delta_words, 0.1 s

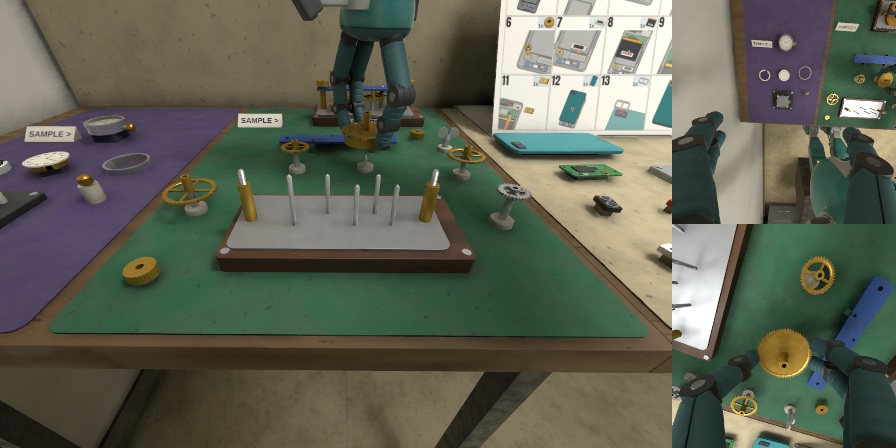R 37 107 339, -1 100 0, -45 -1 90, 51, tips 0 -35 146, 12 34 147, -12 33 147. L -371 -252 288, 0 100 0, 100 0 0, 126, tips 0 75 145, 12 -74 147, -12 -74 147. Base. Head 0 37. Camera 167, 0 60 80, 100 0 0

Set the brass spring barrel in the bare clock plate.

R left 14 up 23 near 29 cw 9 tipright 1 close 15t500505499i500496500m500497500 L right 0 B500500500
